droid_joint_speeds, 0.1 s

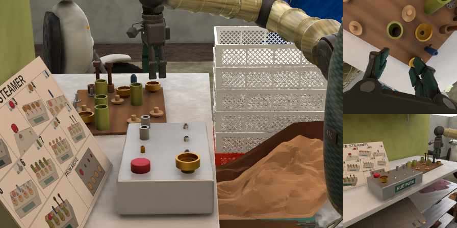R joints 166 88 29 119 -81 -102 22, 530 -534 98, 0 1 -100, 15 -99 -1, 62. Torso joints 468. Camera 733 1112 581, -14 -92 -35, -99 16 -2

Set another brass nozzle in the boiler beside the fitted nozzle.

[0.04, 0.23, 0.10, -0.20, -0.20, -0.25, -0.30, 0.45, 0.000]
